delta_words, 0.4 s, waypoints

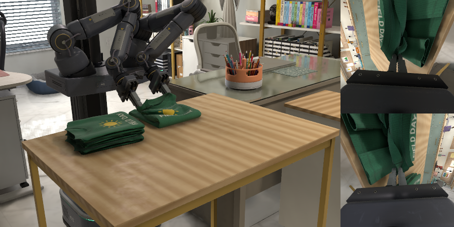R -138 482 1520, 49 60 -64, 36 -80 -48, 5. L -16 480 1622, 49 60 -64, -36 80 48, 4. Base. Camera 531, -1 32 95, 100 3 0

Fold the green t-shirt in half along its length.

R left 5 down 10 away 7 tipnear 1 tipright 1 open 2 L left 6 down 10 away 7 tipnear 1 tipright 1 close 4 B500500500
